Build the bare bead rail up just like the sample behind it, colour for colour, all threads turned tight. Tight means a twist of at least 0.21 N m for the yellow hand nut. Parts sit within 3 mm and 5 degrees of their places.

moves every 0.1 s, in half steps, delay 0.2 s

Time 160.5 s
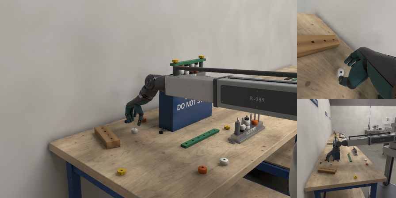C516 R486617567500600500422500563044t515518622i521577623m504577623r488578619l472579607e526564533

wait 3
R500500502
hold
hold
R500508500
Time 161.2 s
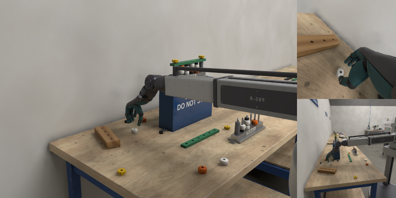C516 R486617567500600500423500564044t515518622i521577623m504577623r488578619l472579607e526564534

R500518500
R498528500
R498534500
R498530500
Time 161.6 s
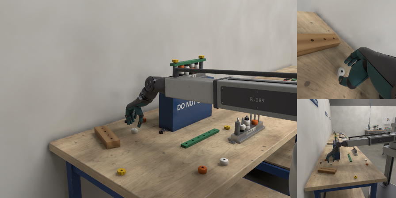C516 R486620568500600500423500564044t515518622i521577623m504577623r488578619l472579607e526566534

R500524502t500503500i500498500m500497500r500498500l500498500
R500520500t500506500i500494500m500494500r500495500l500495501
R500516500t500509500i500491500r500491500l500492501
R498508500t500504500i500494500m500494500r500495500
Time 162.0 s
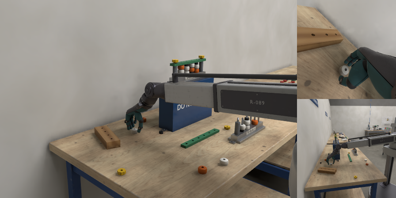C516 R486626568500600500423500564042t515519622i521576623m504576623r488577619l472578607e526572534

Rt500504500i500494500m500494500r500495500l500494500
R500500500t500503500r500496500
R500500500
Rt500504499i500497499r500495500l500496500
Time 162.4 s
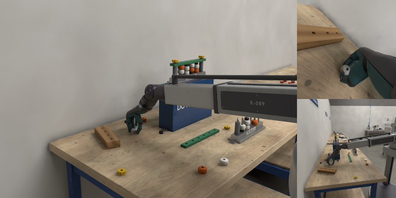C516 R486628568500600500423500564028t515525622i521568623m504568623r488570619l472570608e526574534

Rt501510497i500494499m501497499r500494500l500495500
Rt502514495i500492498m501496498l500495500
Rt501512496
Rt501512497i499491499m500494498r500498500l500497500
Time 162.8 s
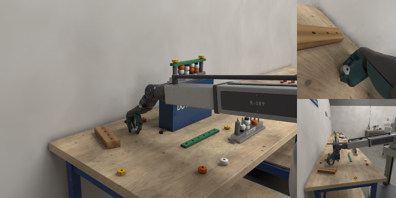C516 R486628568500600500423500564026t515526622i521567623m504568624r488564619l472566608e526574534

Rt501513496i499490498m500493498
R500498500t502515496i499489498
R500488500t501514496i500491498
R502478498t501512497i500492499m500495499
